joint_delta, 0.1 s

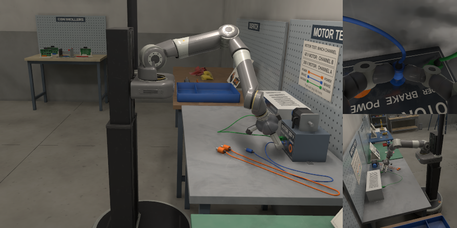R joints -16 72 -54 107 95 80 147, 665 -159 51, 54 25 -81, -6 96 26, 10, tips 0 -19 158, 30 126 156, 0 14 161, -30 126 155. Torso joints 852. Base. Camera 207 -1587 625, -3 95 -30, 100 4 1

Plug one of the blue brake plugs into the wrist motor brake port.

R500502500492502496508490t500520487i500500500m500469477r500500500 B500500500
